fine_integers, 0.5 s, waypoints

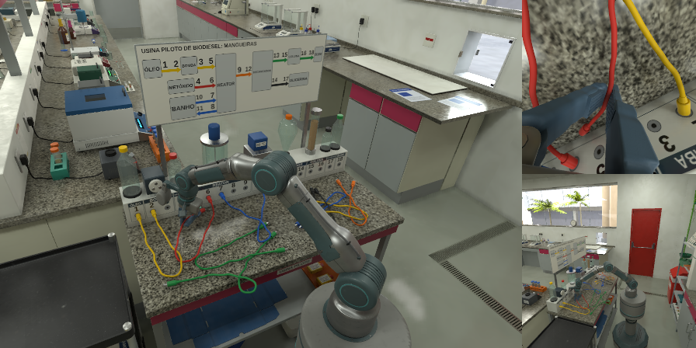R 591 440 38, 18 12 -98, 60 78 20, 5. Base. Camera -462 527 962, 78 -30 -55, -34 -94 4
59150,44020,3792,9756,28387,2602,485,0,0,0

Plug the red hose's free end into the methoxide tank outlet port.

54654,43790,3658,6032,29763,2424,0,-2,-20,-1
